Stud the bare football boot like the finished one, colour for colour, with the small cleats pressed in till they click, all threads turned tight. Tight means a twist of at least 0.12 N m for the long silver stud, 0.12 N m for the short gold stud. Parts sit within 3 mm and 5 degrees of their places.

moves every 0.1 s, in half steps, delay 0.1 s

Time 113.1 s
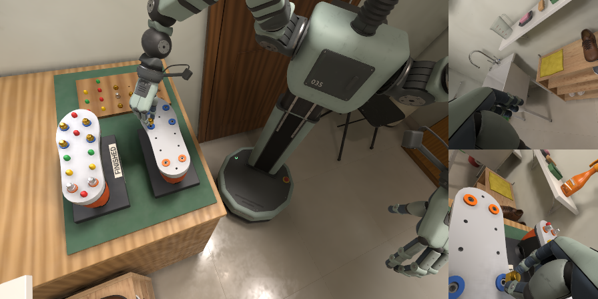C557 R463628352500600501463501407004t513528605i514551606m506538553r491537547e513532373 L586585269501600500537500593081t513510603i518411604m503411605r489410602e653525328

R500504502500500502500
R498506502
R500508502
R502508502
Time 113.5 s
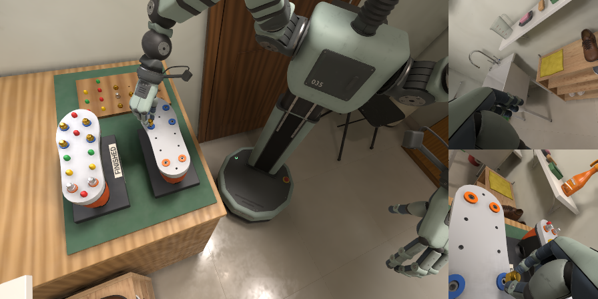C557 R463630352500600501463501407004t513528605i514551606m506538553r491537547e512533373 L586585269501600500537500593081t513510603i518411604m503411605r489410602e653525328

R502506502
hold
R502500502
hold
hold
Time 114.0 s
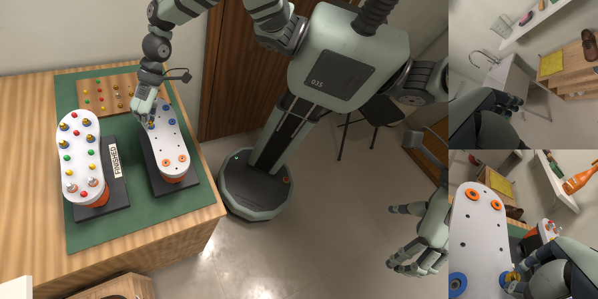C557 R463631352500600501463501407004t513528605i514551606m506538553r491537547e512534373 L586585269501600500537500593081t513510603i518411604m503411605r489410602e653525328

R504500502t502514496i501487497
R504502502t502515495i501486496
R504504502
Rt502514495
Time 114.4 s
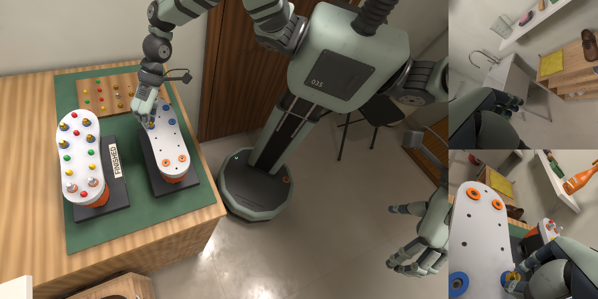C557 R463632352500600501463500407004t513528605i513552607m506538553r491537547e511534372 L586585269501600500537500593081t513510603i518411604m503411605r489410602e653525327

hold
R502502500500508500500
R504504500500544500500
R504504502500582500500e581502439
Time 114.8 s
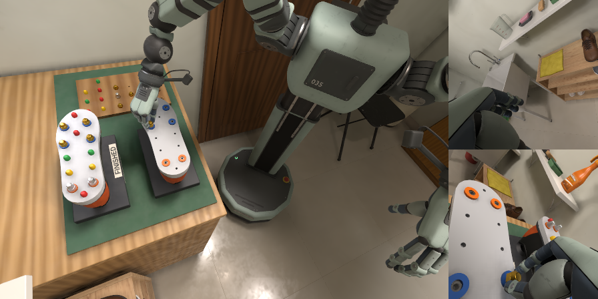C557 R463632352500600500450500413004t514528605i513551606m506538553r491537547e515533370 L585585269501600500537500593081t513510603i518411604m503411605r489410602e653525327

R504504502502596500500
R504504500502598500500e596506450
R504504500500602500500e582502471
R502502502500604500500e557502483
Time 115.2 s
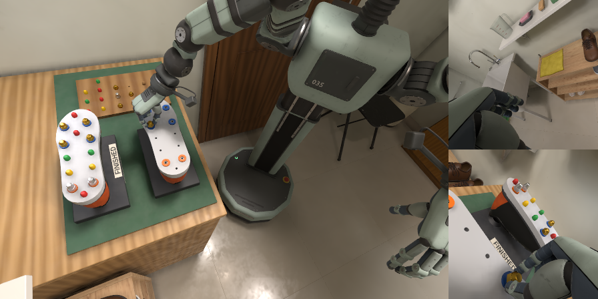C557 R463632352500600501405500469004t512528605i513552607m506538553r491537547e535534360 L586585269501600500537500593081t513510603i518411604m503411605r489410602e652525327

R502502502500604502500e529506488
R502502500500604502500e501510490
R502502500500604500500
R502502500500602500500
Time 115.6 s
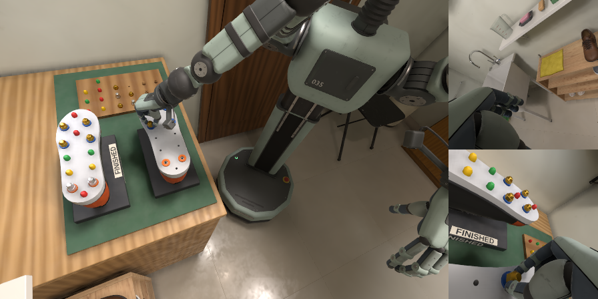C557 R463632352500600500415500553004t513528605i513552607m506538553r491537547e537535358 L586585269501600500537500593081t513510603i518411604m503411605r489410602e653525327

R502502500500602500500
R502502500500604500500
R502502500500604500500
R502502500500602498500
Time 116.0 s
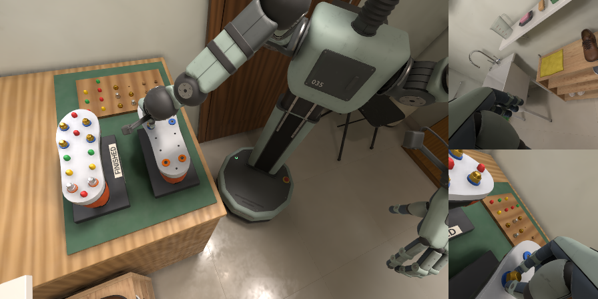C557 R463632351499600501467499594004t513528605i513552607m506538553r491537547e526542356 L586585269501600500537500593081t513510603i518411604m503411605r489410602e653525328

R502502500498602498500
R500502502498602500500t501513496i503485495
R500500502500604500500
R502502502500604498500t501511497i502488496
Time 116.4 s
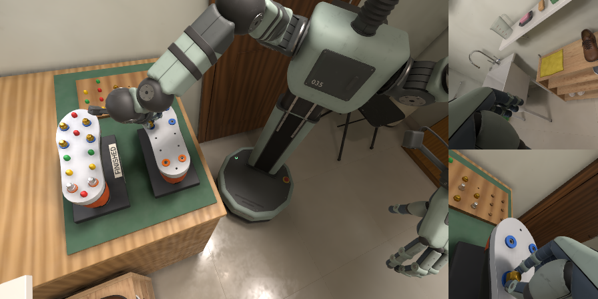C557 R463632352499600501543500590004t513528605i514552607m506538553r491537547e508549361 L586585269501600500537500593081t513510603i518411604m503411605r489410602e653525328

R500502502498602498500t501504499i500496499
R500500502498598498500t501500500i499501500
R500500502500564498500
R502500502500524498500t500499500i499501500
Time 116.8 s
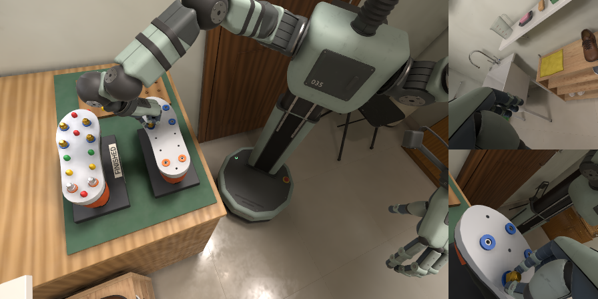C557 R463633352500600500589500546006t513527605i513554607m506538553r491537547e495554371 L586585269501600500537500593081t513510603i518411604m503411605r489410602e653525328

R504500500500506500500t501499500
R504498500t501497500i500502500
Rt500494500i499506499m500500502r500499502
Rt500493500i500508498m500501503r500499504
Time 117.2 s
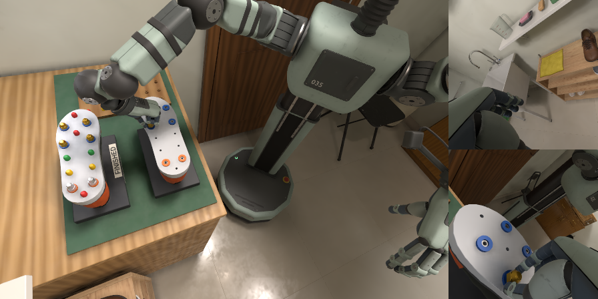C557 R463633351500600501590500544010t513524605i512556607m506538553r492536547e494555372 L586585269501600500537500593081t513510603i518411604m503411605r489410602e653525328

Rt499496500i500504499m500500504r500499504
Rm500497505r500499505
R504498502500498500500i500498500m500498506r500499504
R504498502500468502500r500499504
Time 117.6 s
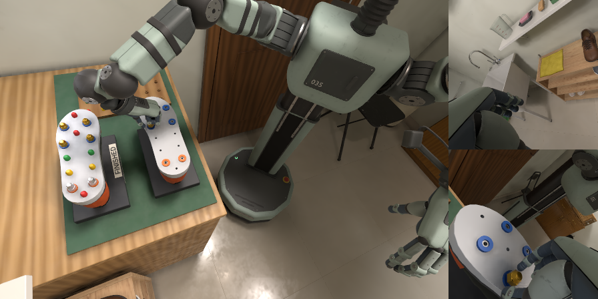C557 R463633352500600500590500544015t513520605i512560605m506536559r492535553e494555372 L586585269501600500537500593081t513510603i518411604m503411605r489410602e653525328

R504500502500426502500
R506498501500402502500
R506498501500396502500
R504496502500394502500
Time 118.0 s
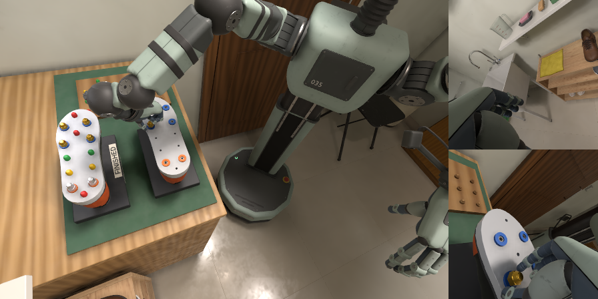C557 R463633351499600500533500594015t513520605i512559605m506536562r492534555e508549361 L586585269501600500537500593081t513510603i518411604m503411605r489410602e653525328

R502496504500396502500
R502498504500396500500e586468473
R502500504500396500500
R502498502500396502500m499500501
